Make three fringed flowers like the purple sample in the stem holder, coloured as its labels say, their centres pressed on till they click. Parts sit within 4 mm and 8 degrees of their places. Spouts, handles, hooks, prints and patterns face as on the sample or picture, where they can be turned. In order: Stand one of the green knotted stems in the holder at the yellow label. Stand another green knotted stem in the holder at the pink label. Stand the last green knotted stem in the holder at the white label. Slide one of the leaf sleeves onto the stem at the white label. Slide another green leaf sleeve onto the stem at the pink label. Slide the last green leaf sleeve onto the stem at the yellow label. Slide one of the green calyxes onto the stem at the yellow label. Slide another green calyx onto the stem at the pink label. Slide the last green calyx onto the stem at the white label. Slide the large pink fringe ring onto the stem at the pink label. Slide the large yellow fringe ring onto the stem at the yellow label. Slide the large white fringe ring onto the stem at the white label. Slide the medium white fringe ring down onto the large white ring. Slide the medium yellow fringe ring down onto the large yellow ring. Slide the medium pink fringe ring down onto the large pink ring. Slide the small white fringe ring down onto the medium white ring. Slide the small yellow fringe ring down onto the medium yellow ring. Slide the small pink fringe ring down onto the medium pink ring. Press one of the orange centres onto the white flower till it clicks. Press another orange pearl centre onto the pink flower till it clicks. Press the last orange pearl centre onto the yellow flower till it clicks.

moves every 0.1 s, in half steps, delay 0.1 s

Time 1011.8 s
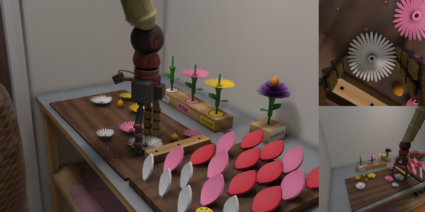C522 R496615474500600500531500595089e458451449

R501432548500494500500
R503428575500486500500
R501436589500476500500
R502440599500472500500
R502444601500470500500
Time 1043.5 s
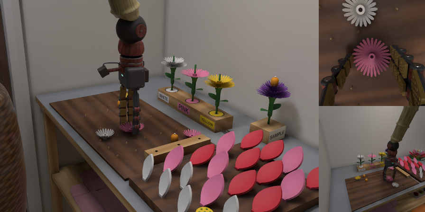C522 R485613497500600500463500593068e450451463

R533418533500496500500
R549414551500492500500
R558420562500490500500
R564426567500490500500
R566426569500490500500
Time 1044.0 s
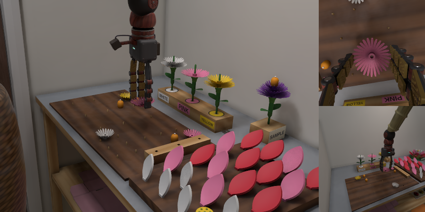C522 R495594507500600501458500591067e447443461

R566430569500488500500
R568430569500488500500
R566434567500490500500
R562438562500492500500
R548452545502494498500
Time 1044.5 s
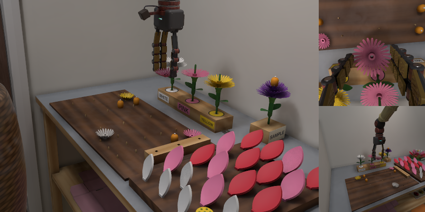C522 R512577525500600500449500586067e451446465

R532468525
R513482507
R502490502500500500500
R498496500500500500500
hold
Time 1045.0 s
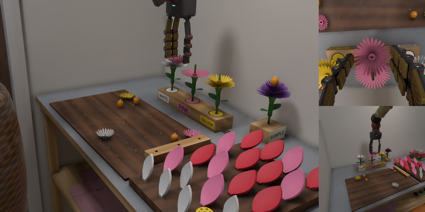C522 R520569532500600500447500585067e454448468

hold
hold
R512498505
R525500515
R542502524
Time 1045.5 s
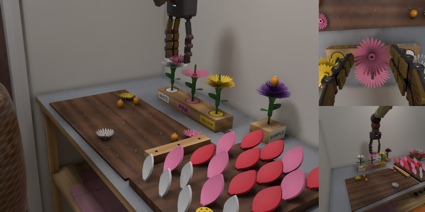C522 R521570533500600500447500585067e454449468

R549504529
R552502527
R542500522
R529498515
R515500510
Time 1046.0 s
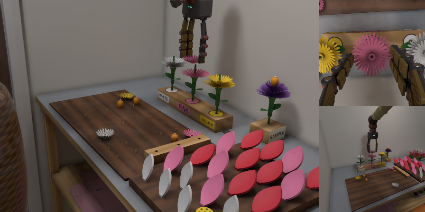C522 R533571541500600500447500585067e461461473

R506504503
R500510500
R498514498
R498516498
R496518498
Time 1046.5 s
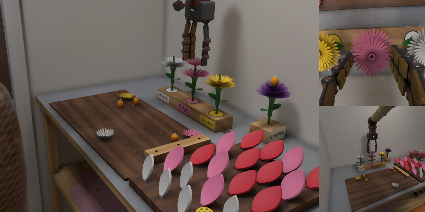C522 R535574541500600500447500585067e463464474

R496520498
R494520497
R496518498
R496512500
R496506500500500500520
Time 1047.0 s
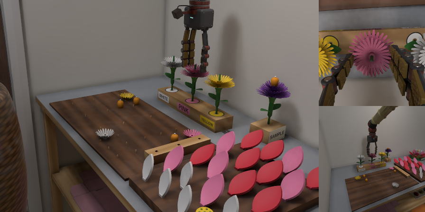C522 R534580541500600500447500585067e464467475

hold
hold
hold
hold
hold
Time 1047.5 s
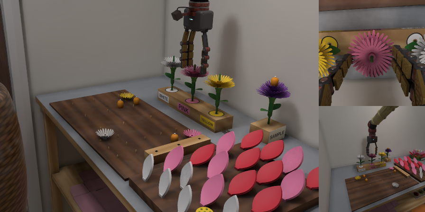C522 R534581542500600500447500585079e464467475

hold
hold
hold
hold
R485492488
R468490479
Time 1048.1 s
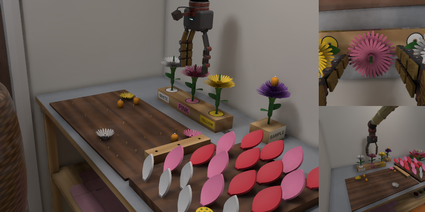C522 R534580542500600500447500585088e464467475

R444486460
R421490446
R410500433
R407514428500498500476
R411526427
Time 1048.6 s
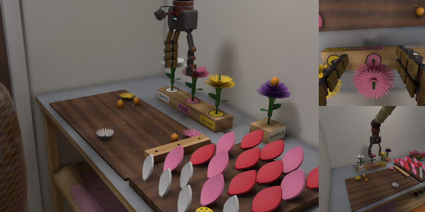C522 R519579531501600501447500585088e455452469

R413530425
R415534423498498502500
R415536423
R415538425500498502500
R417538425500498502500
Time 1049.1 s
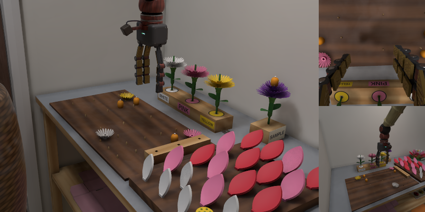C522 R497588512501600500445500584076e446442461

R419540426
R419542426500498500500
R421544428500498500500
R428542435
R445532450
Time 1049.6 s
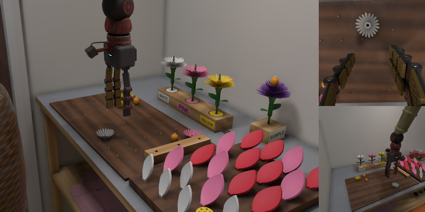C522 R476600493501600501444500583064e440439456

R465520468
R483508486
R494502495
hold
hold
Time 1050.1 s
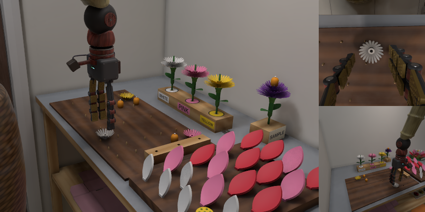C522 R467605486501600501444500583064e438440456

R500510496500498502500
R500524496
R500532496
R502528498
R500520498
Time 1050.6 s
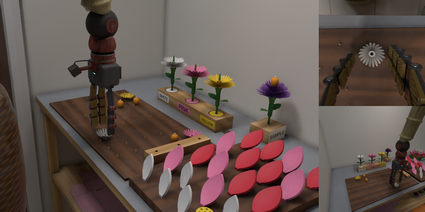C522 R468610486500600500443499582064e441443458

R500508498
R498500498
R498498498
R498498498500500500480
R500498498
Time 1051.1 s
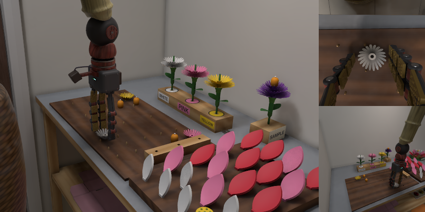C522 R468613486500600501443499582064e442446459

hold
hold
hold
hold
hold
hold
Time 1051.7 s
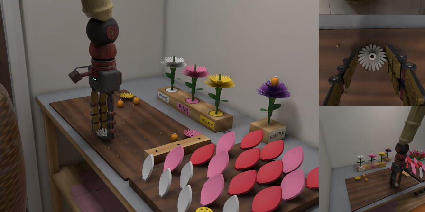C522 R468613486500600500443500582050e442446459

hold
hold
hold
R498498498500500500496
hold
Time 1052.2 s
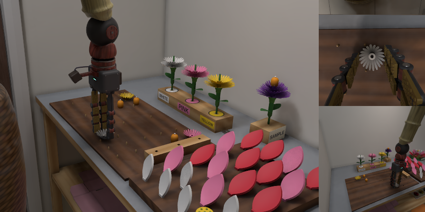C522 R468613486500600500443499582046e442446459

hold
hold
R500498498
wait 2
R500484500
R502468502
R512446521
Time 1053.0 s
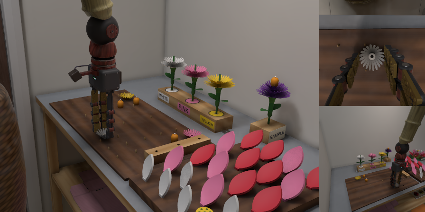C522 R468611486500600500443500582045e442445459

R522432540
R534428564500498500500
R541434576
R546440585500498500500
R546446587
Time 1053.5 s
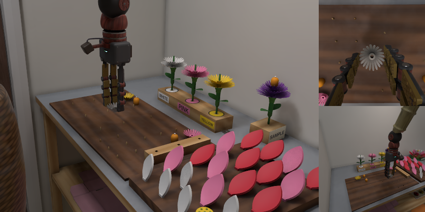C522 R475595500500600500442500582045e438438458

R546448587500498500500
R545450589
R547452589
R547454589502498500500
R549456589
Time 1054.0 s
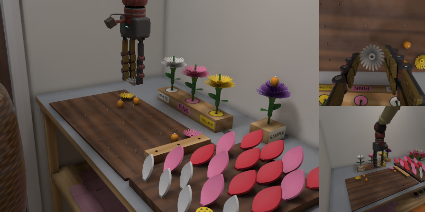C522 R487583524500600500441500581045e439440465

R547458591
R547460591500498498500
R547460591
R548462587502498498500
R542468579
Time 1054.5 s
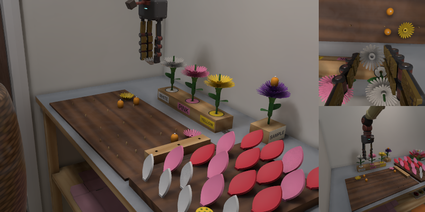C522 R500573548500600499440501580045e444448475

R532476559
R520484538
R509490515
hold
hold
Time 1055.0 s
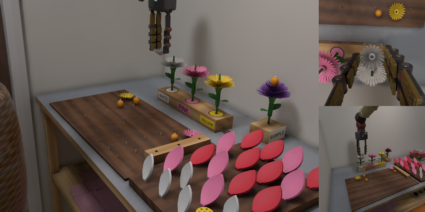C522 R506569560500600500439500580045e448457482

hold
hold
hold
R502498498
hold
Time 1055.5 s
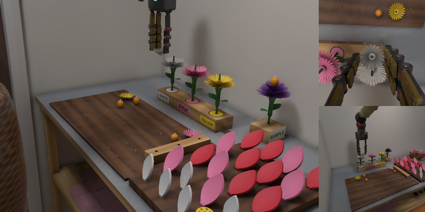C522 R506569560500600500439500580045e448457482

hold
hold
R515498508
R532500519
R547504529
R549504531
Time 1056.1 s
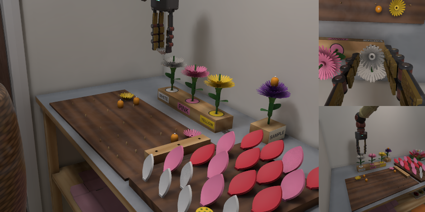C522 R509569562500600500439500580045e450461484

R540502524
R525500513
R510504503
R502508498
R498514498
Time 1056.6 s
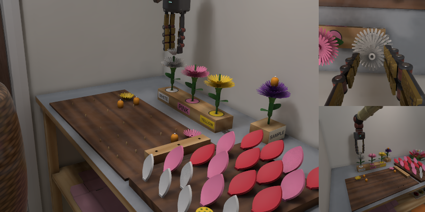C522 R518571568500600500439500580045e455472488

R498516498
R498518498
R498516496
R496512496
R496506496500500500519
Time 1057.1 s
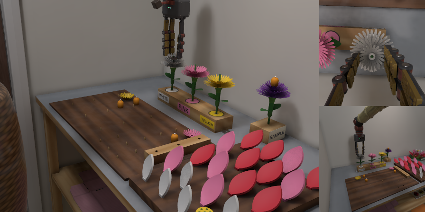C522 R518576568500600500439500580045e455474488

hold
hold
hold
hold
hold
